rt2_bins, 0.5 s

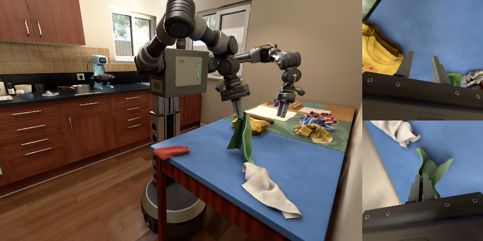R 548 -87 1055, 35 5 -93, -92 -14 -36, 4. L 599 261 1001, 2 -17 -99, 65 -75 14, 39. Base. Camera 905 -738 1266, -71 62 -33, 66 75 2

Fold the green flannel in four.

0 108 125 177 132 100 132 255 128 128 128 128 128 128 165 128 128 128
